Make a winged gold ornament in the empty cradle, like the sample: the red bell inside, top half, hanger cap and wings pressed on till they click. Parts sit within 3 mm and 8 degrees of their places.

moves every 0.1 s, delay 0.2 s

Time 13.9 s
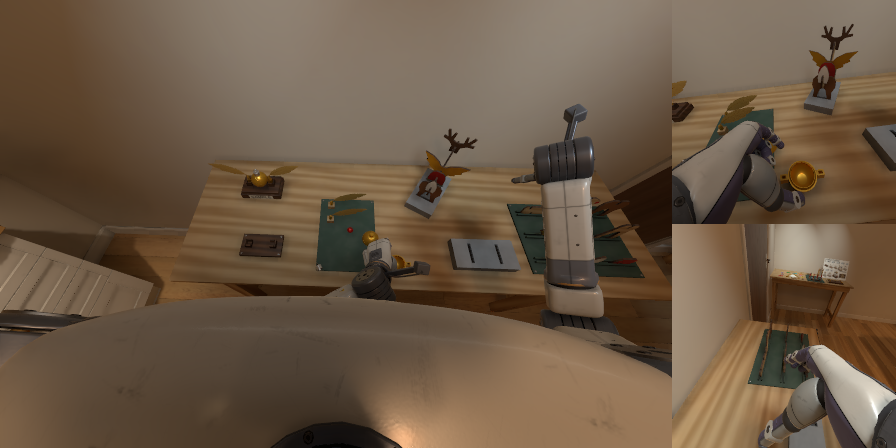C562 R631615338513587547596500473096t515488623i521606624m504606625r487607622l472604602e608614250 L542656304549586509518500402047t515496625i515411626m506456574r490459566l478461559e448633240 E503562

hold
hold
hold
L501506500
L503513501
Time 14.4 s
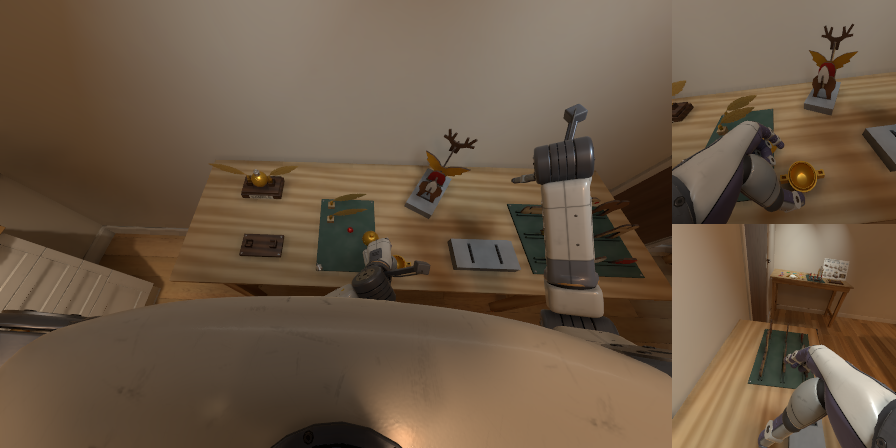C562 R631615338513587547596500473096t515488623i521606624m504606625r487607622l472604602e608614250 L542656304550586509518500402047t515496625i515411626m506456574r490459566l478461559e449633240 E503562

L506521502500500501500
L507526503
L509526503
L510524502e506500506
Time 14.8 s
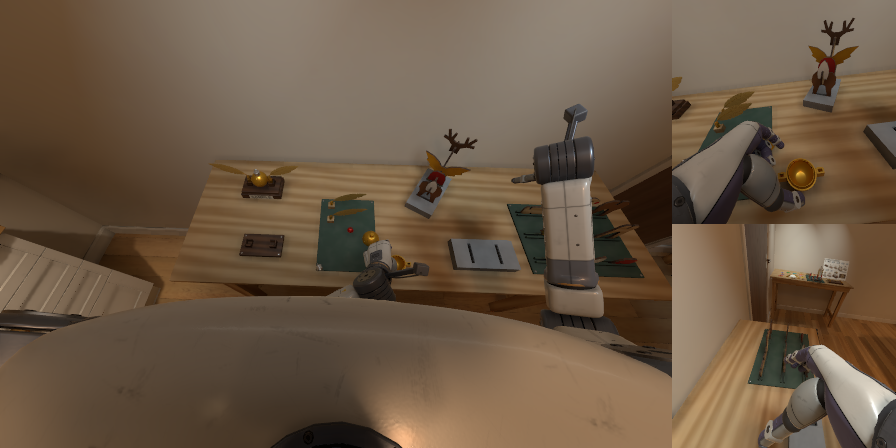C562 R631615338513587547596500473096t515488623i521606624m504606625r487607622l472604602e609614250 L543661305549587509518500402047t515496625i515411626m506456574r490459566l478461559e449633240 E503562

L510519501e503499513
L508515501e500499517
L505508502e500499512
L501503501
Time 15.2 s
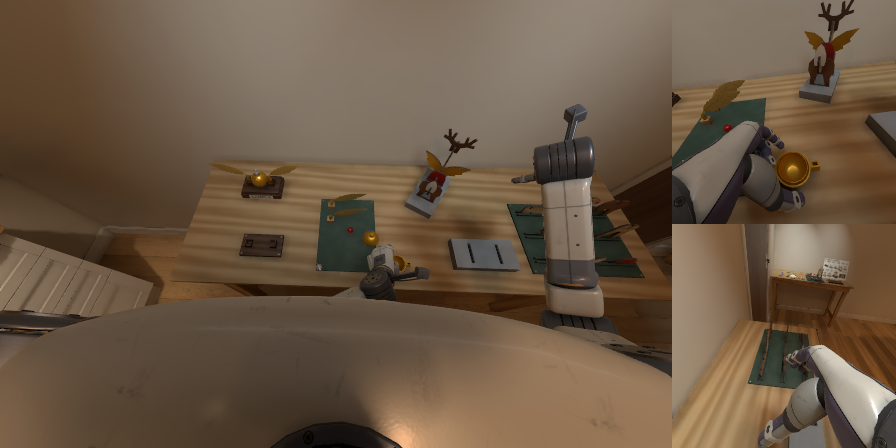C562 R631615338513587547596500473096t515488623i521606624m504606625r487607622l472604602e608614250 L547671305549587509518500402047t515496625i515411626m506456574r490459566l478461559e452633243 E503562

hold
hold
hold
hold
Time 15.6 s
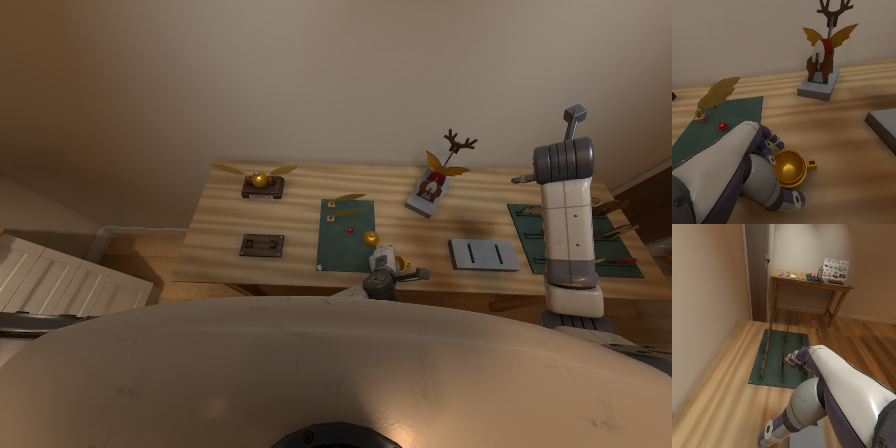C562 R631615338513587547596500473096t515488623i521606624m504606625r487607622l472604602e608614250 L548673306549587509518500402047t515496625i515411626m506456574r490459566l478461559e452633246 E503562

hold
L500502500t499497500i500503500
L501503500
L501503500t500497500i500504500
Lt500498500i500504500
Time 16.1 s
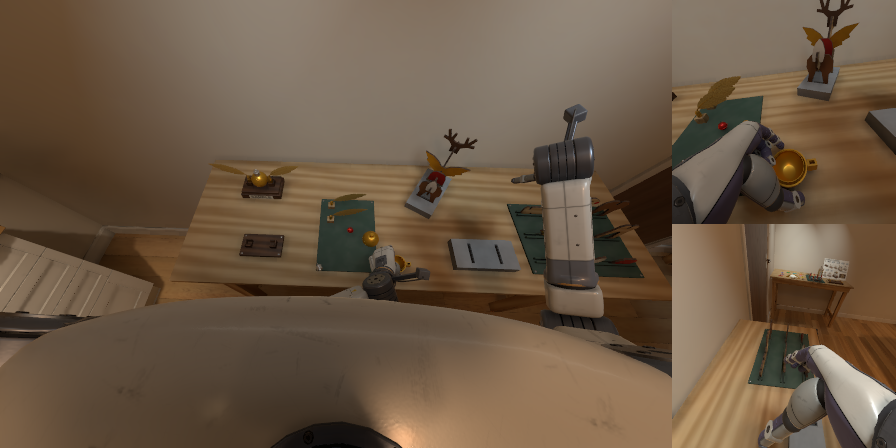C562 R631615338513587547596500473096t515488623i521606624m504606625r487607622l472604602e609614250 L548674306549587509518500402045t515495625i515412626m506456574r490459566l478461559e452633246 E503562

Lt500498500i500504500
Lt500498500i500504500
Lt500498500i500504500
Lt500498500i500504500
Lt500498500i500505500
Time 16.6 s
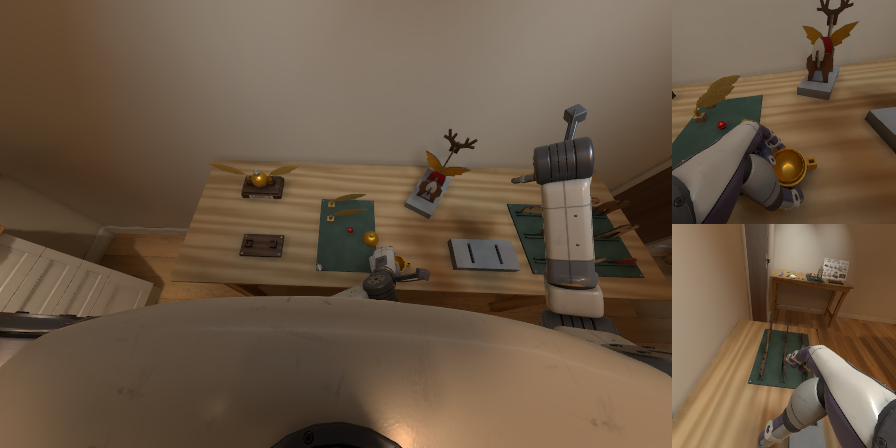C562 R631615338513587547596500473096t515488623i521606624m504606625r487607622l472604602e609614250 L549674306549587509518500402040t515492625i515418626m506456574r490459566l478461559e452633246 E503562

Lt500497500i500505500
Lt500502500i500501500
Lt501495499i501506499m500500499
Lt501487499i501512498m500500497r500500497l501500498
Lt501481498i502517497
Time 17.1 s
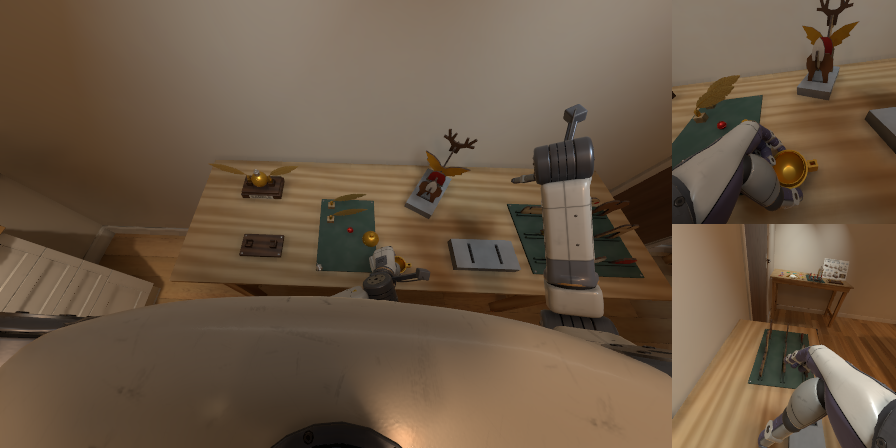C562 R631615338513587547596500473096t515488623i521606624m504606625r487607622l472604602e609614250 L549674306549587509518500402037t515491625i515422626m506456574r490459566l478461559e452633246 E503562

Lm500500497r500500497l501500497
Lt501481498i502518497m500500497r500500497l501500497
Lm500500497
L499494500m500500497r500500497l500500498
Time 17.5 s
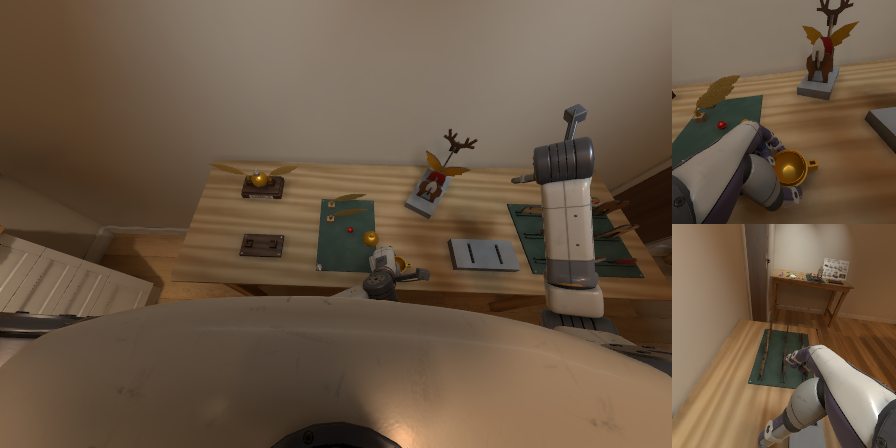C562 R631615338513587547596500473096t515488623i521606624m504606625r487607622l472604602e608614250 L549674306549587509518500402033t515488624i515424625m506456571r490460563l479460557e452633246 E503562

L496484501m500500497r500500497l500500498
L486478503
L470478505m500500497r500499497l500499498e472501502
L456482507e459500503
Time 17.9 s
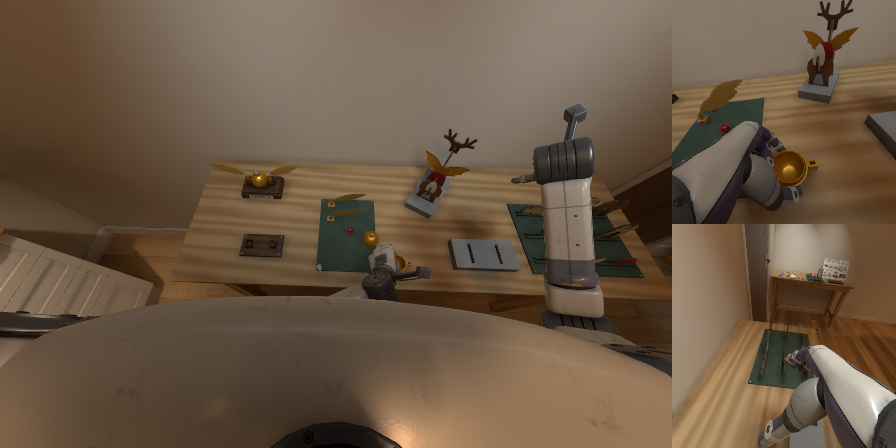C562 R631615338513587547596500473096t515488623i521606624m504606625r487607622l472604602e608614250 L547670306549587509518500402032t515488625i515425625m506456567r490460559l479460554e451633245 E503562

L448485509m500500497l500499498
L446489509500501500500
L447491509m500499498r500499499l500499499e450492501
L447492509e449489502
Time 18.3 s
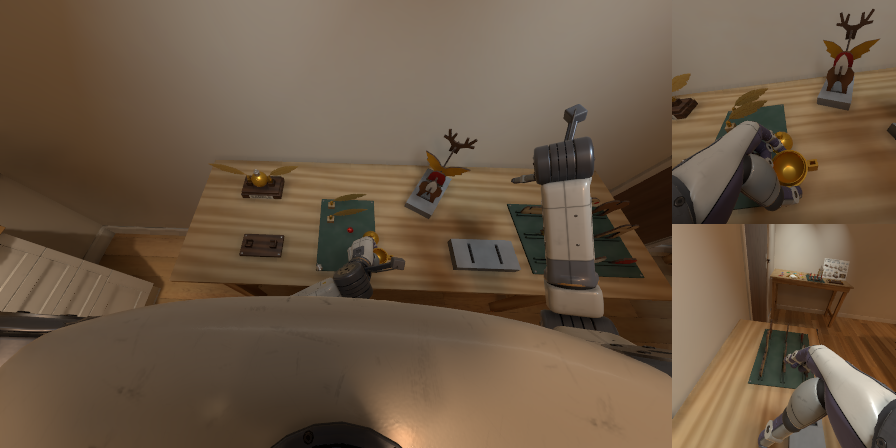C562 R631615338513587547596500473096t515488623i521606624m504606625r487607622l472604602e609614250 L529663309549587509518500402032t515488625i515425625m506456564r490459557l478459552e437633246 E503562

L447493509e450485501
L446494509r499499499e450481500
L446494509e450477499
L446496509e451473499
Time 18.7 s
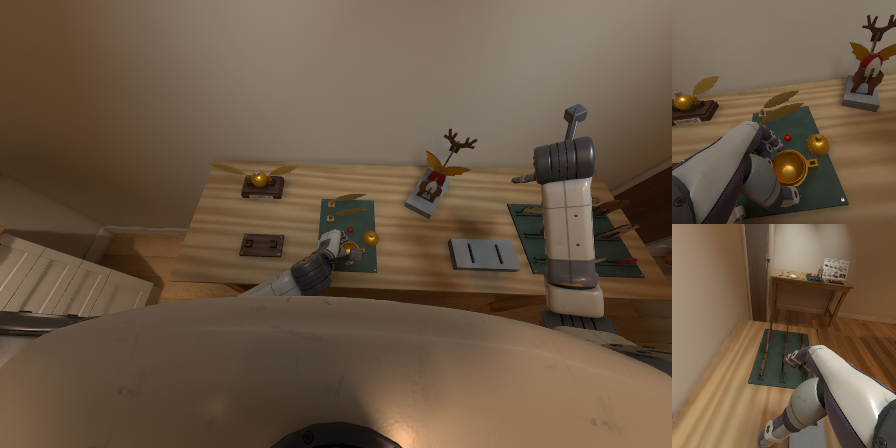C562 R631615338513587547596500473096t515488623i521606624m504606625r487607622l472604602e608614250 L507659313549587509517500402033t515488625i515425625m506455563r490458556l478458551e416628246 E503562

L446496509
L446497509
L447498509500501500500
L445499509e456458500
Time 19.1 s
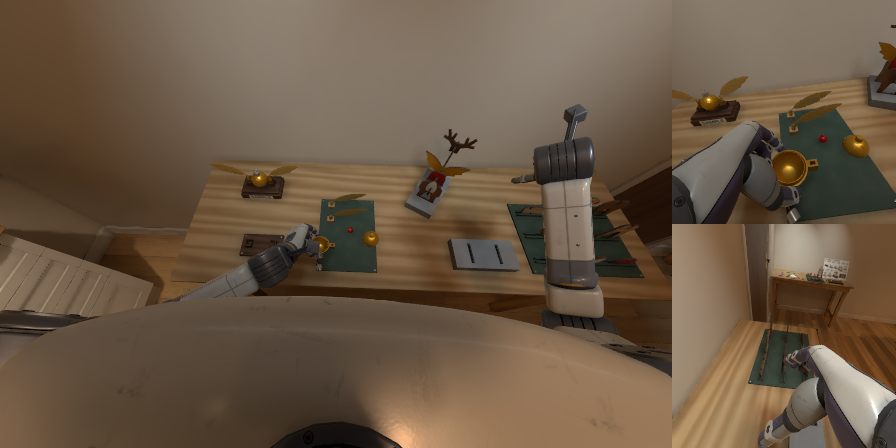C562 R631615338513587547596500473096t515488623i521606624m504606625r487607622l472604602e609614250 L485657316549587509517500402033t515488625i515425625m506455563r489458556l478458551e395617245 E503562

L445499510e460455500
L445501509e466455499
L446502509e471456498
L447505509
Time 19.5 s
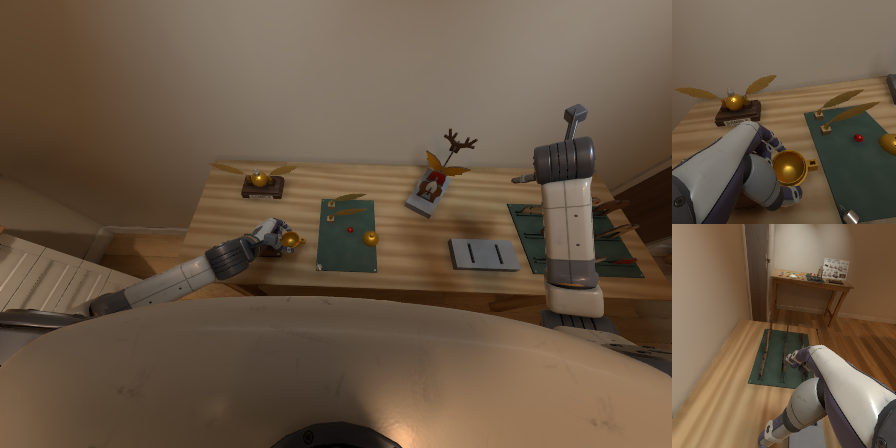C562 R631615338513587547596500473096t515488623i521606624m504606625r487607622l472604602e609614250 L462657320549587508516500401033t515488625i515425625m506455563r489458556l478458551e378600244 E503562

L449508509
L459513507
L474518504
L488517501
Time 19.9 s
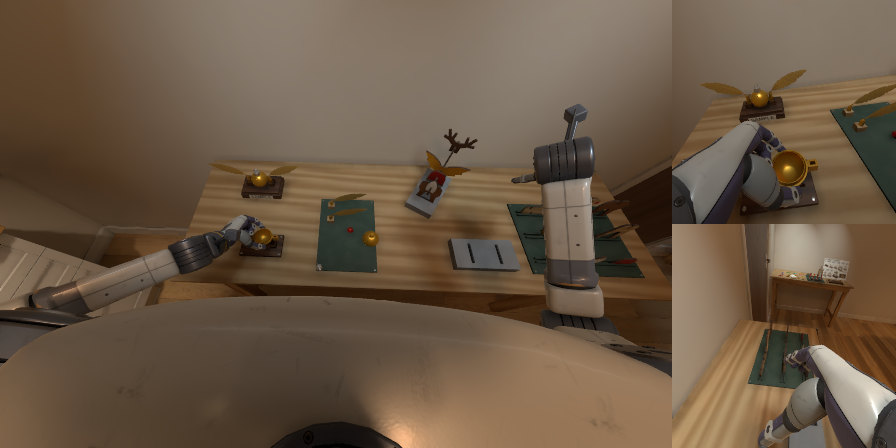C562 R631615338513587547596500473096t515488623i521606624m504606625r487607622l472604602e609614250 L441659324549587508516500401033t515488625i515425625m506455563r489458556l478458551e367584244 E503562

L496509501
hold
hold
hold
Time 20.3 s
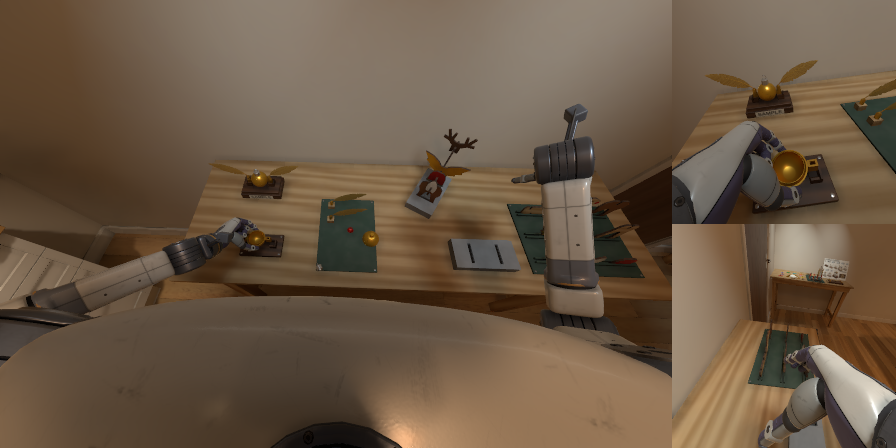C562 R631615338513587547596500473096t515488623i521606624m504606625r487607622l472604602e609614250 L436665324549587508516500401033t515488625i515425625m506455563r489458556l478458551e367583243 E503562

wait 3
L501504499
L502508499
L502512499499501500500
L501512500
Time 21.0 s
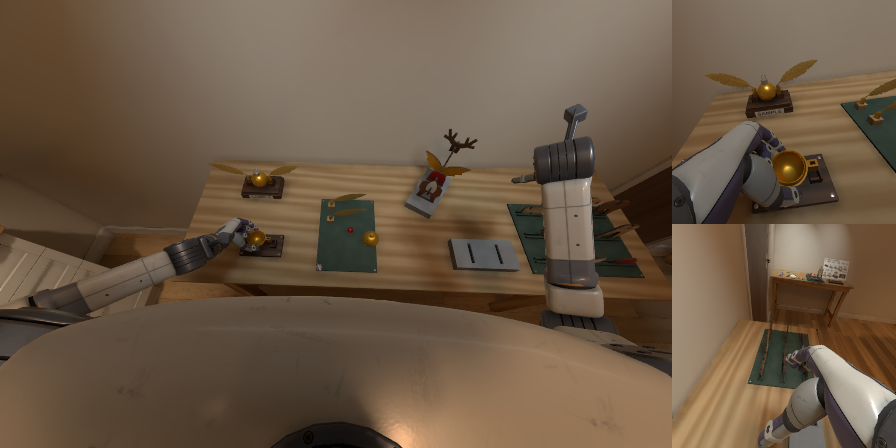C562 R631615338513587547596500473096t515488623i521606624m504606625r487607622l472604602e609614250 L436666324549587508516500401033t515488625i515425625m506455563r489458556l478458551e367584243 E503562

L500511500
L500510500
hold
hold
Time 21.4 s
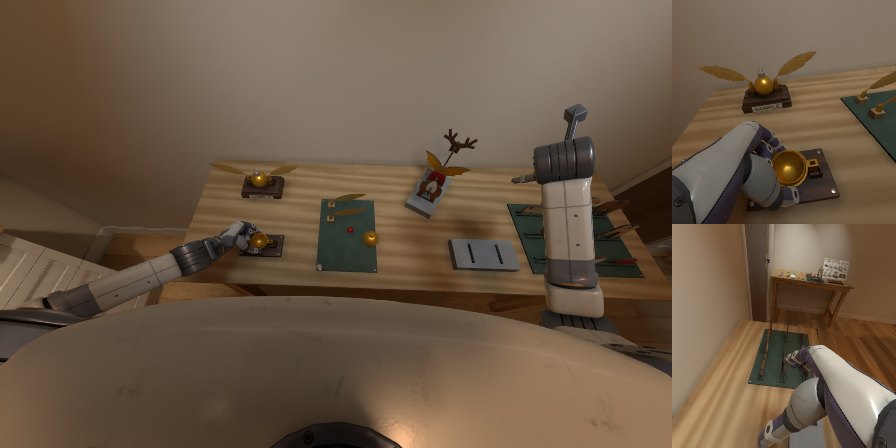C562 R631615338513587547596500473096t515488623i521606624m504606625r487607622l472604602e609614250 L436670324549587507516499401033t515488625i515425625m506455563r489458556l478458551e369587243 E503562

hold
Lt501491499i501509499
Lt499500500i500501500
Lt500502500i500498500
Lt500504500i500496500
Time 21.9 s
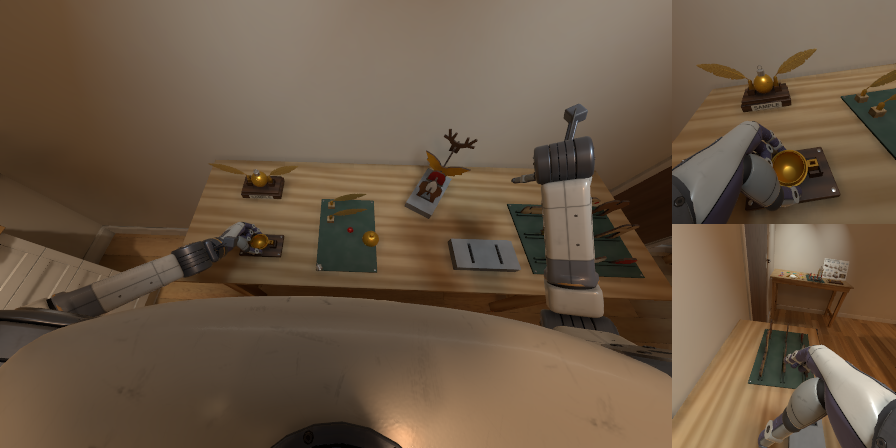C562 R631615338513587547596500473096t515488623i521606624m504606625r487607622l472604602e609614250 L436671324549587507516499401033t515488625i515425625m506455563r489458556l478458551e370588243 E503562

Lt500509500i500487500m500501503r500501502l500501501
L500501500t500510500i500486500m500501507r501503503l500500503
Lt500505500i500491500m500501509r500502506l500501503
Lt500499500r500501504l501503504
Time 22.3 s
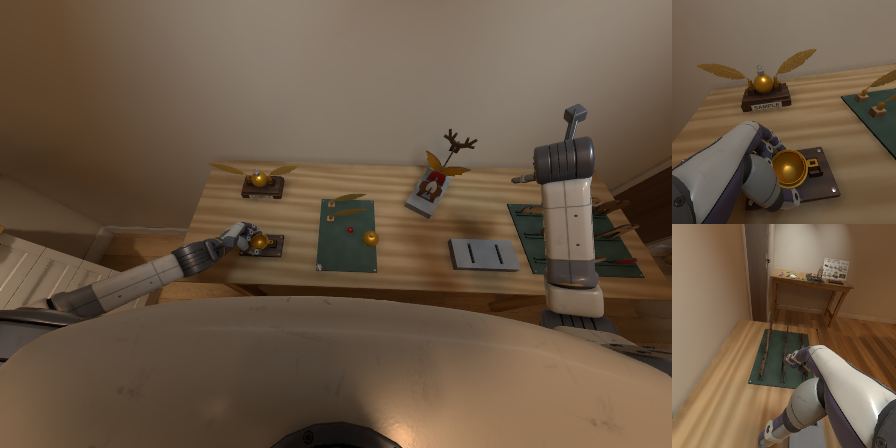C562 R631615338513587547596500473096t515488623i521606624m504606625r487607622l472604602e609614250 L436671324549587507516499401040t515493625i515419626m506455563r490458556l478459551e370588243 E503562

L499497500i500501500m500500505r500500503l501502505
L498492499r500500502l500500503
L496488499r500500502l500499503
L496487499m500500501r500500502l501500502
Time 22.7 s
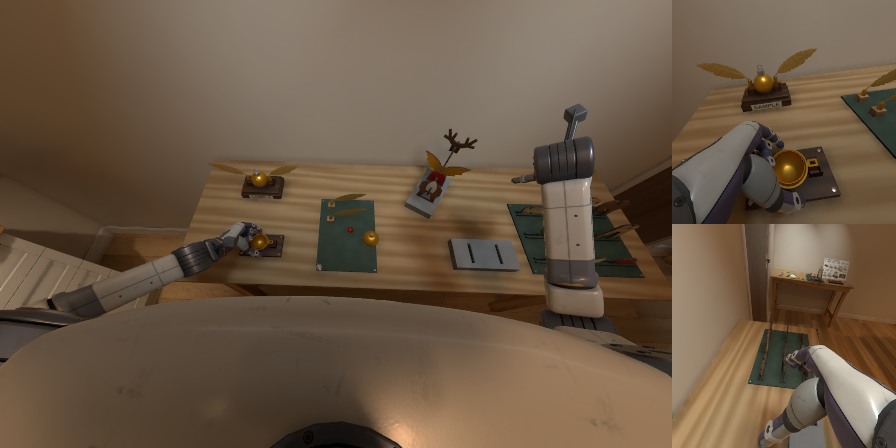C562 R631615338513587547596500473096t515488623i521606624m504606625r487607622l472604602e609614250 L436671324549587507516499401049t515497625i515410626m506456572r490460562l478461556e369588243 E503562

L497490500r500500502l501500501
L499495500r500500502l501500501
Lr500500502
hold
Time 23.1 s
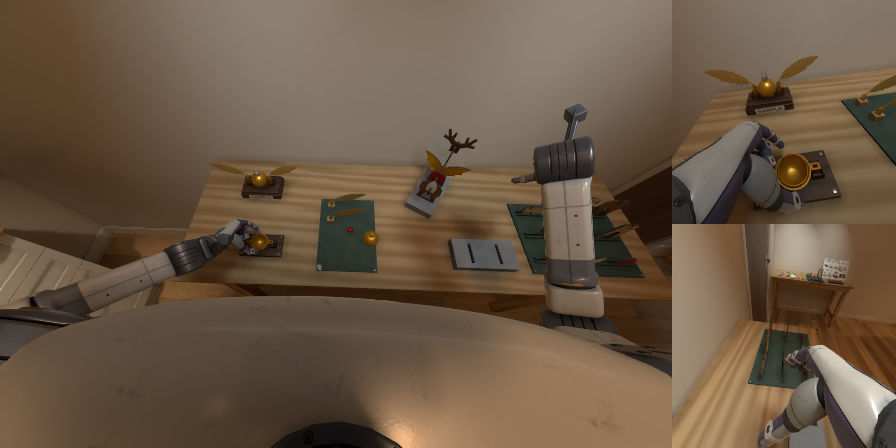C562 R631615338513587547596500473096t515488623i521606624m504606625r487607622l472604602e609614250 L435666324549587507516499401048t515496625i515410626m506457574r490460564l479461559e367583243 E503562

hold
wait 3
L504491500500497500500t500489500i500510500
L511482500500494500500
L527479501500491500500t500490500i500510500e507514498
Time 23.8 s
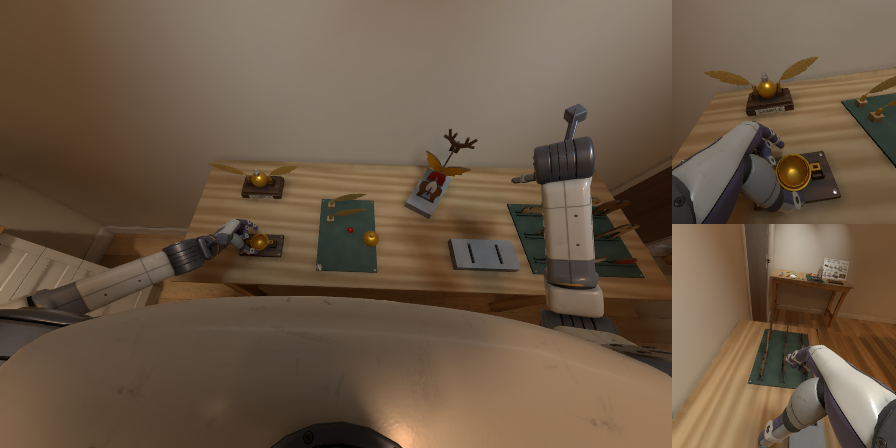C562 R631615338513587547596500473096t515488623i521606624m504606625r487607622l472604602e609614250 L435666324549587507516499401047t515496625i515411626m506457574r490460566l479461560e367583243 E503562

L542483502501489500500t500491500i500509500e518534499
L552487503501489500500t500498499i500504499
L556491503500489500500t500499500i500505500
L557494504500490500500t500497500
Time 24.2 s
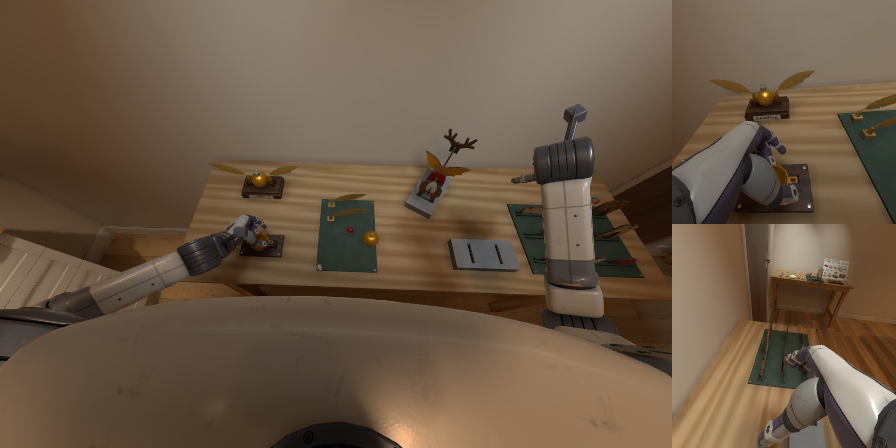C562 R631615338513587547596500473096t515488623i521606624m504606625r487607622l472604602e609614250 L447658325548587514529500404028t515483625i515424626m506457574r490460566l479461560e370589242 E503562

L557496505500490500500t500495499i500507499m500500499r500500499l500500499e556555507
L557498505500490500500t500497500i500501500m500500501r500499500l500501500e560549509
L556501505500490500500t500499500m500500501e563542509
L557503505500490500500m500500501r500500501e567536509
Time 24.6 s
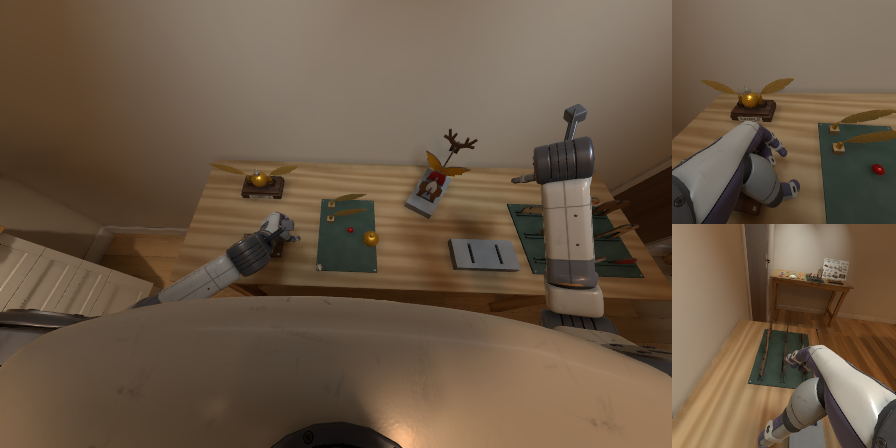C562 R631615338513587547596500473096t515488623i521606624m504606625r487607622l472604602e609614250 L471656327545587521543500410022t515479624i515429625m506457574r490460566l479461559e390613243 E503562

L556505506500490500500e568529509
L554508507501490500500e565521508
L550513507501490500500e561515508
L538517508500493500500
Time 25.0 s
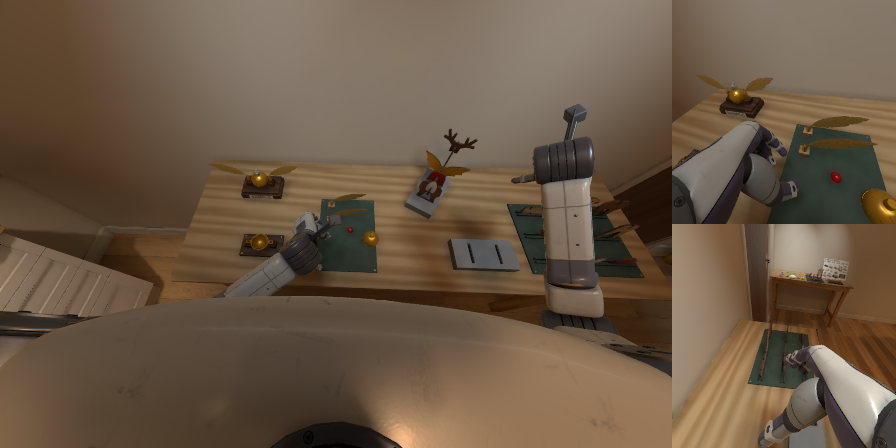C562 R631615338513587547596500473096t515488623i521606624m504606625r487607622l472604602e609614250 L493657329542587527555500417023t515480624i515427626m506457575r490460566l479461560e416628247 E503562

L523519507500496500500
L509513505500498500500
hold
hold
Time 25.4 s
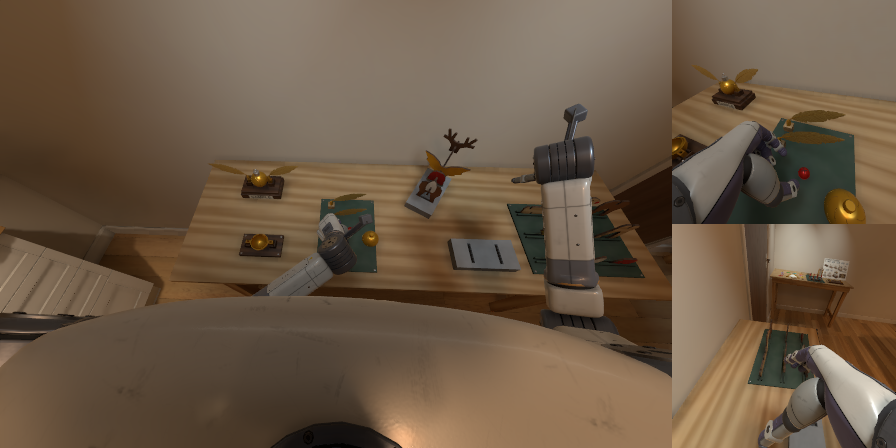C562 R631615338513587547596500473096t515488623i521606624m504606625r487607622l472604602e608614250 L507664333539587532563501422023t515480624i515427626m506457575r490460566l479461560e436632250 E503562

hold
L500500500
hold
hold
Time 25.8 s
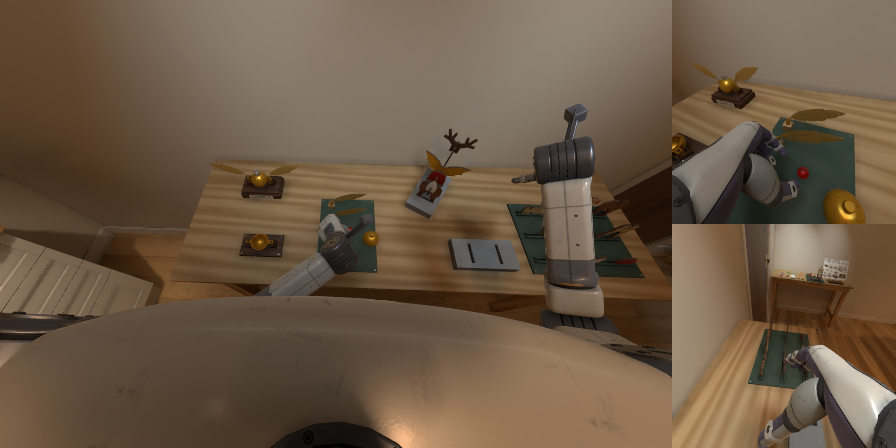C562 R631614338513587547596500473096t515488623i521606624m504606625r487607622l472604602e609614250 L507664333539587532563500422023t515480624i515427626m506457575r490460566l479461560e437632250 E503562

L503506502
L506512504
L509518506
L510520508
L509519507
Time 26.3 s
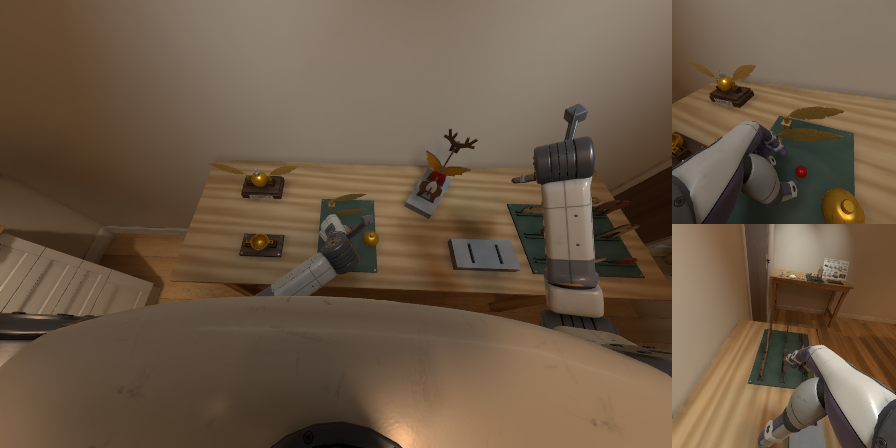C562 R631614338513587547596500473096t515488623i521606624m504606625r487607622l472604602e609614251 L508667334539587532563500422023t515480624i515427626m506457575r490460566l479461560e438632250 E503562

L507515506
L504508503
L501503501
hold
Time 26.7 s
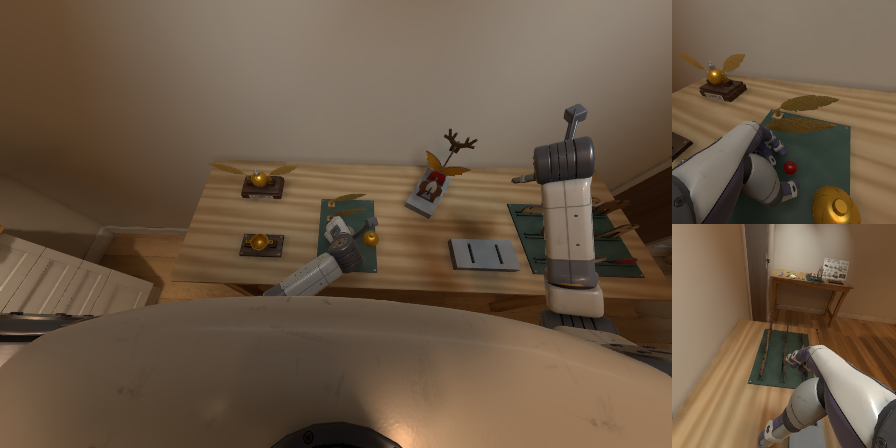C562 R631615338513587547596500473096t515488623i521606624m504606625r487607622l472604602e609614250 L512674336539587532563500422023t515480624i515427626m506457575r490460566l479461560e442632252 E503562

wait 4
Lt500495500i500506500
hold
Lt500495500i500506500
Lt500496500i500506500
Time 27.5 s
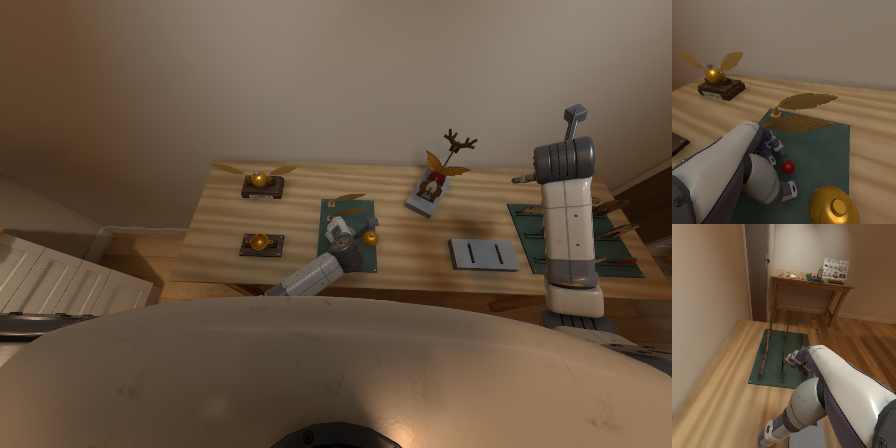C562 R631615338513587547596500473096t515488623i521606624m504606625r487607622l472604602e609614250 L512675337539587532563500422022t515479624i515428626m506457575r490460566l479461560e443632252 E503562

Lt500496500i500506500
Lt500496500i500506500
Lt500495500i500507500
Lt500495500i501507500
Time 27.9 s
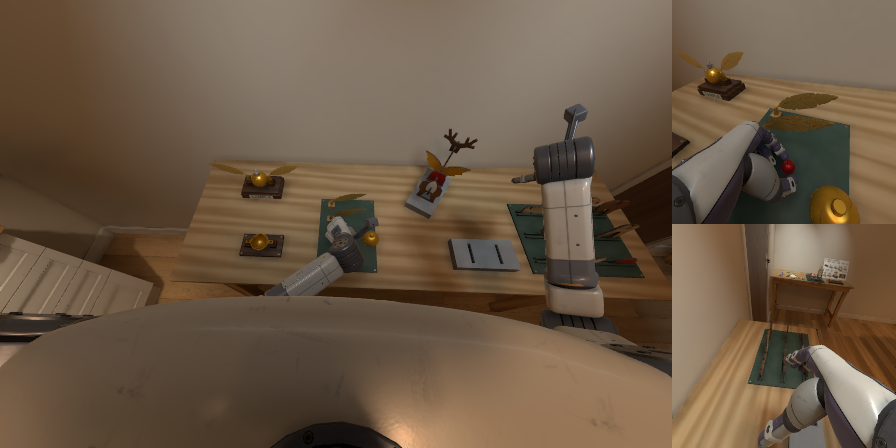C562 R631615338513587547596500473096t515488623i521606624m504606625r487607622l472604602e609614250 L512675337539587532563500422012t515473624i515436626m506457575r490460566l479461560e443632252 E503562

Lt500497499i501505498m500500499
Lt500493498i501508497m500500498r500500498l500499498
Lt501488496i502511495m500500497r500500497l501500497
Lm500500497
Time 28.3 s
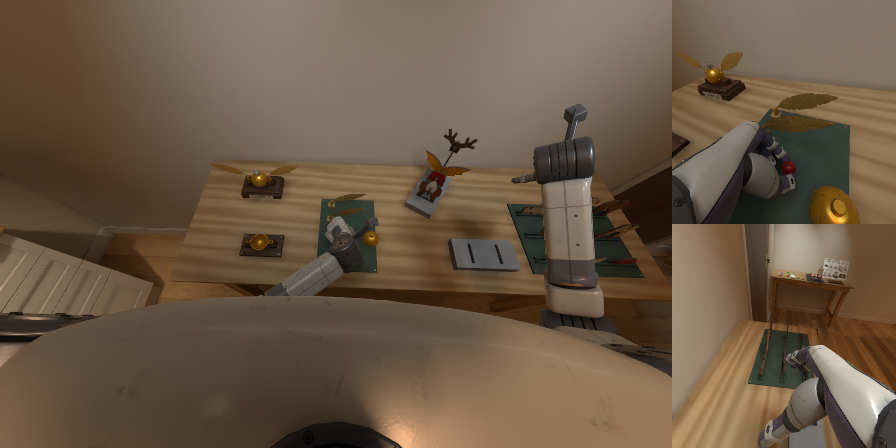C562 R631614338513587547596500473096t515488623i521606624m504606625r487607622l472604602e609614250 L512675337539587532563500422008t515471625i516440627m506457575r490460566l479461560e443632252 E503562

Lt502486496i502511496m500500497r500500497l501499497
Li501511497m500500497r500500497l501499497
Lt501487497m500500497
Lm500500497r500500497l500500498
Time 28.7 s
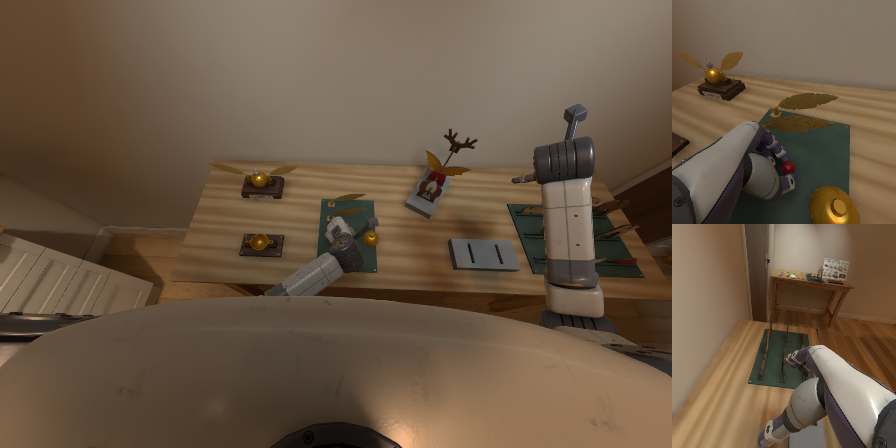C562 R631615338513587547596500473096t515488623i521606624m504606625r487607622l472604602e609614250 L512675337539587532563500422007t515471624i516441625m506456571r490460563l479461557e443632252 E503562

hold
L500498499t502488497i502512496m500500497r500499497l500500498
L497489497500498500500e497499500
L493480492500496500500e495500495
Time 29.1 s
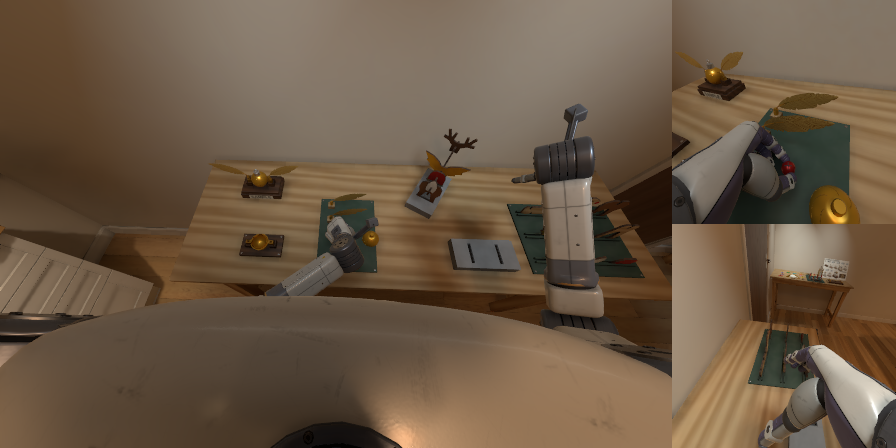C562 R631615338513587547596500473096t515488623i521606624m504606625r487607622l472604602e609614250 L512675337539587532563500422007t515470624i516440626m506456568r490460560l479460554e443632252 E503562

L482475480500494500500m500500497r500499498l500499499e488501484
L471477469500492500500e481502472
L462480463500491500500e474499466
L458483464500491500500m500499499r499499499l500499499e471497466
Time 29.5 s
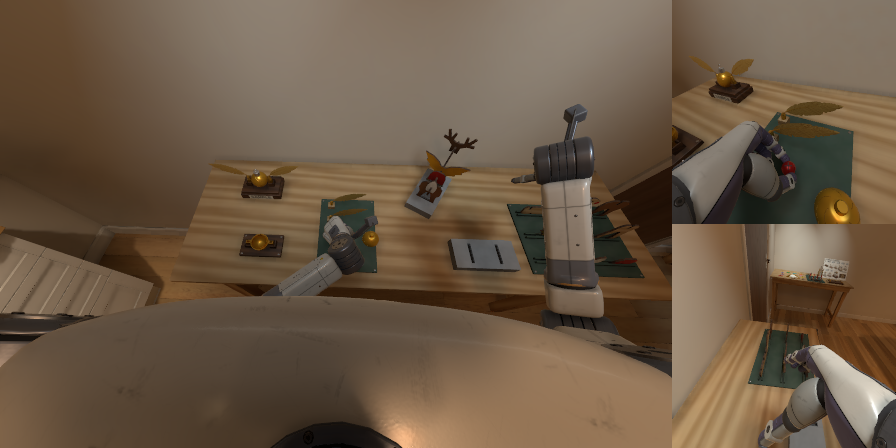C562 R631615338513587547596500473096t515488623i521606624m504606625r487607622l472604602e608614250 L509668333537587534567500426007t515471624i516440626m507456565r490459558l479460552e440633249 E503562

L454485468500491500500e468494467
L451487473500491500500e466491470
L448488479500491500500e464488473
L445490486500491500500e464486478
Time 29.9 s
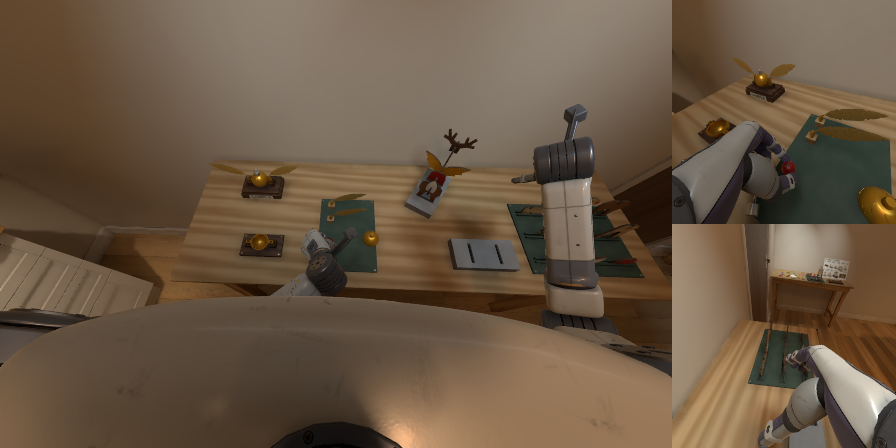C562 R631615338513587547596500473096t515488623i521606624m504606625r487607622l472604602e609614251 L492661319533586538576500435008t515471624i516440626m507455563r490458556l478459551e428631236 E503562

L443492494500490500500e464485484
L443493502500490500500e466484490
L444495510500491501500e469484496
L445498516499491501500e472485501
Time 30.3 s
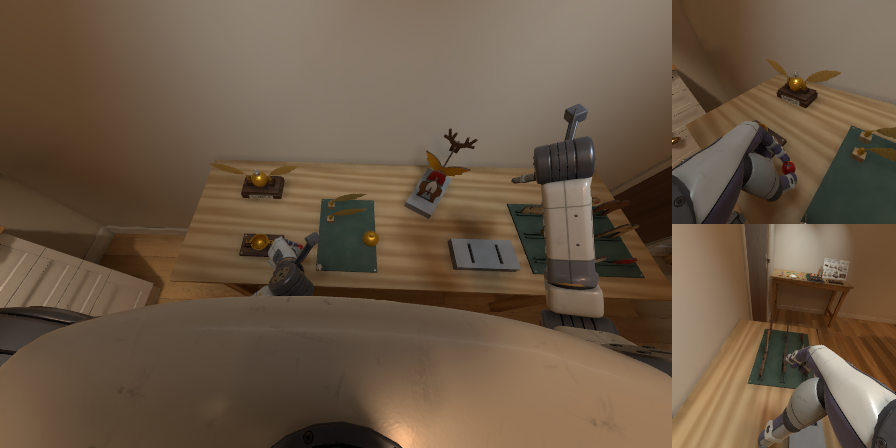C562 R631614338513587547596500473096t515488623i521606624m504606625r487607622l472604602e609614251 L469656313528586542584500445008t515471624i516440626m507455563r490458556l478458551e413626226 E503562

L448502520499490500500e477487505
L453507521500490500500e483491506
L466514516500492500500
L481519510500495500500
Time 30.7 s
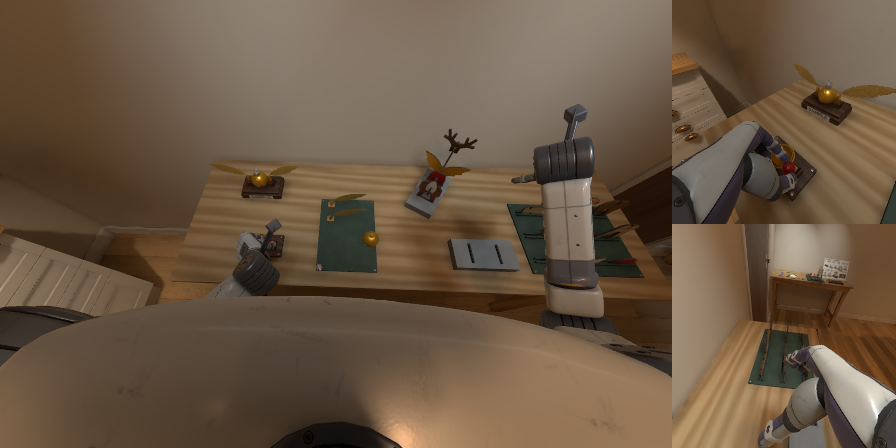C562 R631615338513587547596500473096t515488623i521606624m504606625r487607622l472604602e609614250 L447655318522587545590499457008t515471624i516440626m507455563r490458556l478458551e401620226 E503562

L493514504500497501500
L498506501
hold
hold
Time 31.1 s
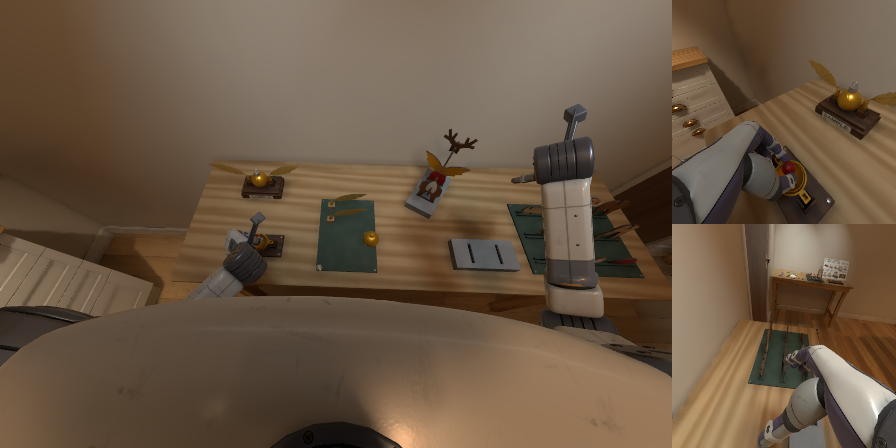C562 R631615338513587547596500473096t515488623i521606624m504606625r487607622l472604602e609614250 L436661323518587546593499464008t515471624i516440626m507455563r490458556l478458551e400619227 E503562

hold
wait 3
L500503500t502489497i501510497r500499500
L500506500t502491498i501508498
L500509500t502492498i501507498
